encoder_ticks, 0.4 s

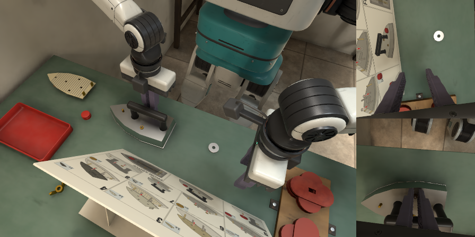R joints 103 33 -110 115 -88 73 -104, 399 -114 54, 4 1 -100, -6 100 1, 9. L joints 100 43 -97 103 -83 88 -23, 458 187 114, 0 -1 -100, -99 -14 0, 46. Torso joints 316. Base. Camera 666 118 580, -46 -24 -86, -52 85 4
3218,2426,796,3353,1051,2879,868,9,3189,2534,939,3216,1108,3045,1788,46,316,0,0,2048

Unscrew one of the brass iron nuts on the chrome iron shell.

3214,2439,800,3352,1054,2878,543,24,3189,2534,939,3216,1108,3044,1788,46,317,0,0,2048
